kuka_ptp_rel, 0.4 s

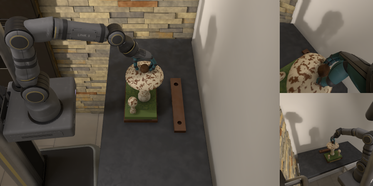R joints -4 -3 3 111 -10 36 15, 488 45 242, -1 -1 -100, 100 -5 -1, 42, tips 12 12 105, 20 66 105, 5 66 106. Torso joints 531. Base. Camera 383 -779 1134, 7 61 -79, 99 -11 0

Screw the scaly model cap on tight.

PTP_REL {A1 3.94, A2 8.28, A3 -6.39, A4 -9.58, A5 35.28, A6 17.85, A7 -66.02}
GRIP(41.3)
